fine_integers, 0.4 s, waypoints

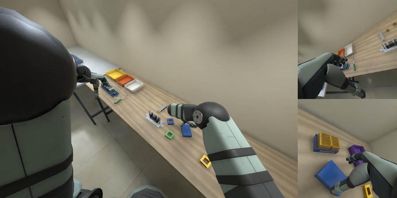R 560 -173 72, 0 0 -100, 17 -99 0, 78, tips 13 -6 105, 20 84 106, 6 84 105, -9 34 55. L 461 322 379, 0 0 -100, -100 0 0, 81, tips 13 10 103, 18 -89 104, 3 -89 105, -11 -90 102. Base. Camera 136 19 684, 71 15 -69, 21 -98 0
55994,-17300,7213,-31283,-2708,2,7767,1264,-598,10456,2013,8448,10557,554,8411,10547,-877,3394,5531,46123,32180,37855,22200,-22198,-8,8060,1262,1028,10332,1774,-8899,10427,337,-8948,10526,-1054,-9013,10209,0,0,0

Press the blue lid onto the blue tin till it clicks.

55506,-17406,4713,-31316,-2803,-22,7493,1264,-298,10456,2013,8198,10557,554,8161,10547,-879,3393,5542,46129,32119,37876,22208,-22205,-17,8060,1262,1028,10332,1774,-8899,10427,337,-8948,10526,-1054,-9013,10208,1,2,0
